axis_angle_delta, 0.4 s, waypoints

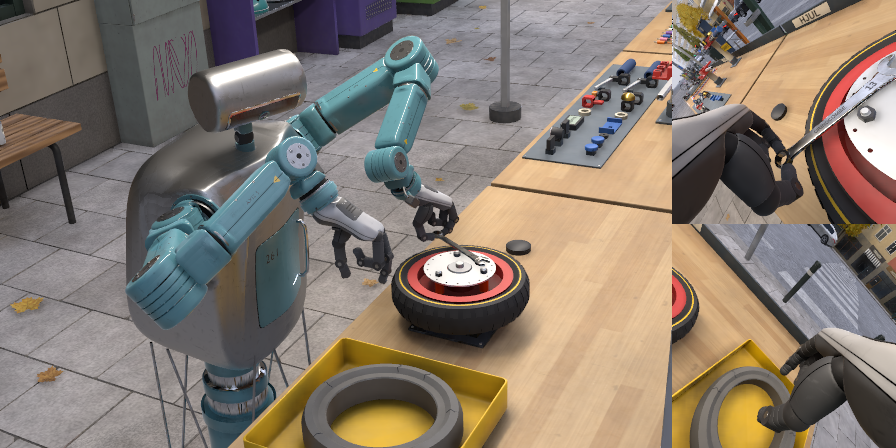R 448 -259 271, 0 0 -100, 100 -1 0, 32, tips 16 15 124, 15 79 126, 6 44 74. L 428 182 110, 0 0 -100, -58 -81 0, 5, tips 18 -32 106, 18 -61 108, 6 -44 64. Base. Camera 980 -1490 1020, -38 81 -44, 92 39 -8

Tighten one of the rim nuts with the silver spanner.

right position: 0.0 0.0 0.0; gripper: 3.1; thumb: 0.0 0.0 0.0; middle: 0.0 0.0 -0.1
left position: 1.8 3.2 0.2; rotation: 0.00 0.00 -1.00 14.1; gripper: 0.0; thumb: 0.0 -0.4 -0.3; index: 0.1 0.6 -0.3; middle: 0.0 -0.1 -0.1
base: 0.0 0.0 0.0
